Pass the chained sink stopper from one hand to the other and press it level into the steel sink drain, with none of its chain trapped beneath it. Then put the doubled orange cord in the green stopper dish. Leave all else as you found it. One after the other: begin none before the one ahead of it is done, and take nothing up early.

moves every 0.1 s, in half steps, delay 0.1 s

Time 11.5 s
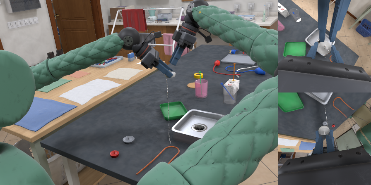C523 R529585502450586493513500401012e588564386 L527595502570571493491500400043e368591501

hold
R490510498497500499500
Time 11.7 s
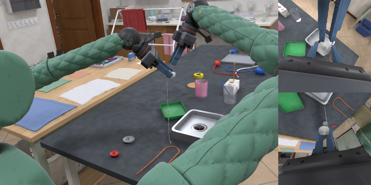C523 R529585502450586493513500401012e588564386 L527595502570571493491500400043e368591501

R486522498495500498500
R483522497
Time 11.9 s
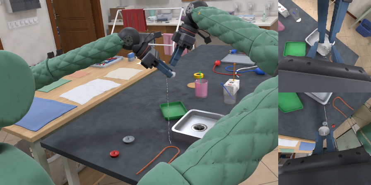C523 R527588502451587491513498401012e588565386 L527595502570571493491500400043e368591501

R485518496
R487516495
